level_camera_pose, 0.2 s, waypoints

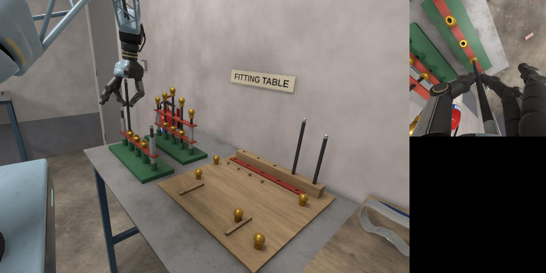R -325 215 941, -13 99 -2, -98 -13 -14, 5, tips 0 -15 175, 30 95 176, 0 13 177, -30 96 176. Camera 466, 1 36 93, 100 -4 0
R419554485487599498402487486005t500500500i500500500m500500500r500500500

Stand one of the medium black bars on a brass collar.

R419555485487599498402487486000t500525487m500461477
